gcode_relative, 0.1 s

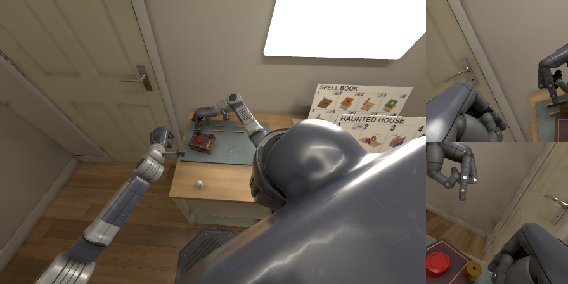R 549 -342 76, 17 40 -90, 69 60 40, 0, tips 21 44 80, 18 48 125, 6 44 74, -10 40 66, -22 39 60. L 537 -193 122, 37 -49 -79, -75 34 -57, 0, tips 21 -44 80, 18 -46 124, 6 -43 74, -10 -40 66, -22 -39 60. Base. Head -41 52. Camera 91 -52 627, 46 -41 -79, -66 -75 0

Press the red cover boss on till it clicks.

T1 G91 G1 X0.0 Y0.6 Z-5.7 A0.3 B0.0 C0.3 S0.0
T2 G91 G1 X-0.3 Y0.3 Z0.3 A0.0 B0.0 C0.0 S0.2
